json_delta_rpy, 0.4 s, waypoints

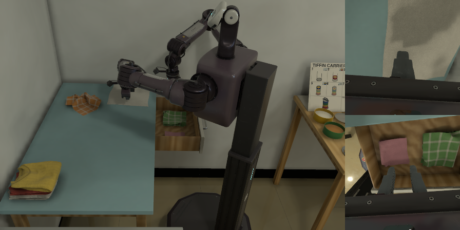R 365 -105 977, -3 6 -100, 54 -84 -7, 27. L 632 -60 901, 22 -35 -91, 49 -76 42, 0. Base. Camera -362 1160 1868, 40 -72 -57, -86 -52 4

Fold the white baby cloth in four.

{"right": {"position": {"x": -0.7, "y": 0.1, "z": 0.3}, "rotation": {"roll": 0.1, "pitch": 0.0, "yaw": 0.2}, "grip": 0.27}, "left": {"position": {"x": 0.3, "y": -0.4, "z": 0.1}, "rotation": {"roll": -0.2, "pitch": -0.4, "yaw": 0.0}}, "base": {"forward": 0.0, "left": 0.1, "turn_left": 0.0}}
